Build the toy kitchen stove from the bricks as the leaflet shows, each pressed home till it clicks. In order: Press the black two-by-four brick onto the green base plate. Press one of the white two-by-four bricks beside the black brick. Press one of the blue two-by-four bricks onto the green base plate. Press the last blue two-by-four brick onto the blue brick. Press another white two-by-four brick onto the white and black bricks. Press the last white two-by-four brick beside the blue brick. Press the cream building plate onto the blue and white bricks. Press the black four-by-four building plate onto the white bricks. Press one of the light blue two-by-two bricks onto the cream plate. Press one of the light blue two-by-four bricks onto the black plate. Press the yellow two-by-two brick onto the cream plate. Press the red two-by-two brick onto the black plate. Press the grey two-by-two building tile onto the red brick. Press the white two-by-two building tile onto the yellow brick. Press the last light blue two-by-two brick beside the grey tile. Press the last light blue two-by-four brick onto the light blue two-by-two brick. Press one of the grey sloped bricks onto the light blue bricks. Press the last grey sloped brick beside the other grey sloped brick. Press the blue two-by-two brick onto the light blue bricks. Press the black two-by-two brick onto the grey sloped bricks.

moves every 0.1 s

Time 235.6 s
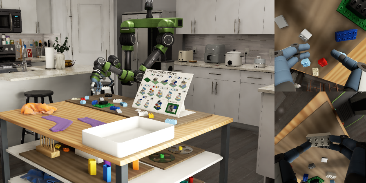C510 R432609945500600500597500524044t500469630i512530631m488530631e478604999 L419610876500600502467502406050t500534631i512467632m488467631e503584920

L503502437498478500500
L502501449498482500500
L502500465499488500500
L501500479499493500500
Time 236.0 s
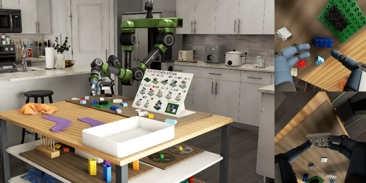C510 R432609945500600500597500524044t500469630i512530631m488530631e478604999 L419611859500600501487501401050t500534631i512467632m488467631e498577912

hold
L501499497
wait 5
L501500501
hold
hold
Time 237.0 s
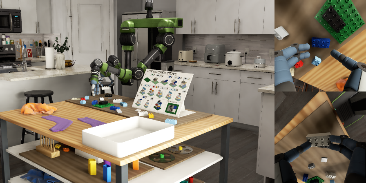C510 R432609945500600500597500524044t500469630i512530631m488530631e478604999 L419611858500600500488500401050t500534631i512467632m488467631e498576911

L500509502500499501500
L500519503
L501525503
L501524501
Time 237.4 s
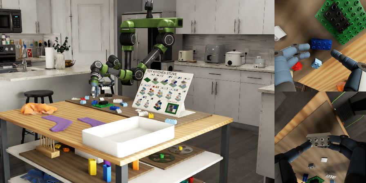C510 R432609945500600500597500524044t500469630i512530631m488530631e478604999 L419616858500600500489500401050t500534631i512467632m488467631e498577911

L501519501
L501514500
L501507501
L501503500
